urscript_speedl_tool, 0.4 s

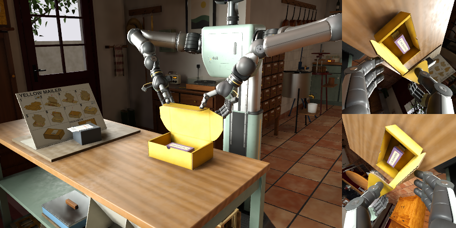R -20 288 1319, 34 81 -48, 7 48 87, 68, tips 0 -44 145, 23 41 146, 0 42 147, -23 42 147. L 165 287 1162, -55 80 24, -83 -50 -24, 68, tips 0 45 145, 23 -42 147, 0 -42 147, -23 -42 146. Base. Camera 510, -1 25 97, 100 3 0

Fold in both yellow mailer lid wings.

speedl(in_tool([0.025, -0.011, 0.048, -0.35, -0.07, -0.56]), a=5) # right
rq_move(118) # right
set_thumb([0.000, 0.002, 0.000]) # right
set_index([0.000, 0.000, 0.000]) # right
set_middle([0.000, 0.000, 0.000]) # right
set_ring([0.000, 0.000, 0.000]) # right
speedl(in_tool([0.024, 0.010, 0.048, 0.37, -0.07, 0.57]), a=5) # left
rq_move(118) # left
set_thumb([0.000, 0.000, 0.000]) # left
set_index([0.000, 0.000, 0.000]) # left
set_middle([0.000, 0.000, 0.000]) # left
set_ring([0.000, 0.000, 0.000]) # left
set_base([0.000, 0.000, 0.000])
